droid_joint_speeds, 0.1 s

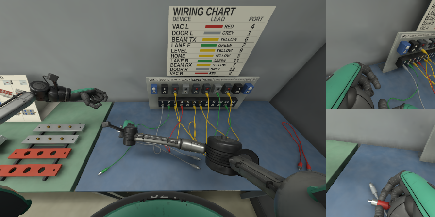R joints 46 -1 -84 77 5 -58 110, 427 234 52, 5 54 -84, 99 -12 -2, 2, tips 18 33 107, 18 55 109, 7 45 63, -10 43 56, -22 42 50. L joints 28 68 -29 87 121 -59 -3, 481 289 224, -22 -73 -65, -97 24 5, 11, tips 18 -28 106, 17 -65 108, 6 -43 74, -10 -40 66, -21 -39 60. Torso joints 385. Base. Head 0 45. Camera 89 0 595, 70 0 -72, 0 -100 0

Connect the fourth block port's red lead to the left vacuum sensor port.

[-0.05, -0.02, 0.37, 0.21, 0.06, -0.85, 0.36, 1.00, 0.000, 0.000, 0.000, -0.001, -0.008, -0.014, 0.000, 0.000, 0.000, 0.000, 0.000, 0.000, 0.000, 0.000, 0.000, 0.00, 0.00, 0.00, -0.01, 0.01, 0.00, -0.01, 0.88, 0.000, 0.000, 0.000, 0.000, 0.000, 0.000, 0.000, 0.000, 0.000, 0.000, 0.000, 0.000, 0.000, 0.000, 0.000, 0.000, 0.000, 0.000, 0.00, 0.00, 0.00]
